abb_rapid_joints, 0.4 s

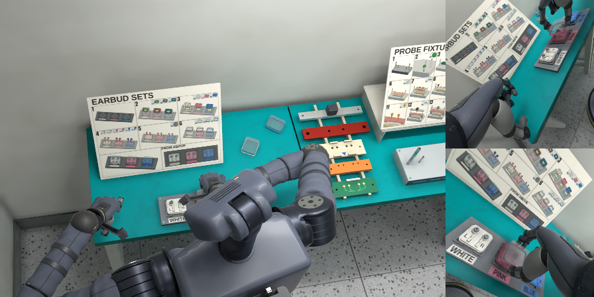R joints 52 33 -91 131 17 -104 102, 380 -88 69, -2 -1 -100, 98 -21 -2, 46, tips 15 15 124, 24 76 125, 6 76 125, -10 43 56, -22 41 51. L joints 12 65 -36 128 52 -52 8, 400 215 77, 0 0 -100, -74 67 0, 32, tips 16 -14 108, 16 -79 109, 6 -43 74, -10 -40 66, -21 -39 60. Torso joints 732. Base. Camera -299 273 1659, 44 -26 -86, -39 -92 7
T_ROB_R: MoveAbsJ [52.2,33.3,-90.8,130.6,17.1,-104.4,102.2], vmax, fine, tool0;
T_ROB_R: g_MoveTo 46.1;
T_ROB_R: Set_thumb [15.2,15.3,124.4];
T_ROB_R: Set_index [23.9,76.5,125.2];
T_ROB_R: Set_middle [6.2,76.4,125.2];
T_ROB_R: Set_ring [-9.7,43.0,55.6];
T_ROB_R: Set_little [-21.9,41.4,50.8];
T_ROB_L: MoveAbsJ [11.9,65.3,-35.8,128.2,52.4,-51.7,8.3], vmax, fine, tool0;
T_ROB_L: g_MoveTo 32.1;
T_ROB_L: Set_thumb [15.8,-14.4,108.1];
T_ROB_L: Set_index [15.5,-79.5,108.9];
T_ROB_L: Set_middle [6.4,-43.4,74.2];
T_ROB_L: Set_ring [-10.1,-40.3,66.0];
T_ROB_L: Set_little [-21.4,-39.1,59.6];
Set_torso [732.5];
Set_base [0.0,0.0,0.0];

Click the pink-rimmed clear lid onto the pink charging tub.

T_ROB_R: MoveAbsJ [50.3,33.9,-92.0,128.4,14.3,-100.9,102.5], vmax, fine, tool0;
T_ROB_R: g_MoveTo 31.2;
T_ROB_R: Set_thumb [17.8,45.3,117.3];
T_ROB_R: Set_index [22.8,61.2,122.4];
T_ROB_R: Set_middle [6.1,61.2,121.1];
T_ROB_R: Set_ring [-9.8,42.4,55.7];
T_ROB_R: Set_little [-21.6,41.4,50.8];
T_ROB_L: g_MoveTo 31.6;
T_ROB_L: Set_thumb [15.7,-14.2,108.2];
T_ROB_L: Set_index [15.7,-79.1,108.5];
T_ROB_L: Set_middle [6.4,-43.4,74.3];
T_ROB_L: Set_ring [-10.2,-40.3,66.1];
T_ROB_L: Set_little [-21.2,-39.3,59.2];
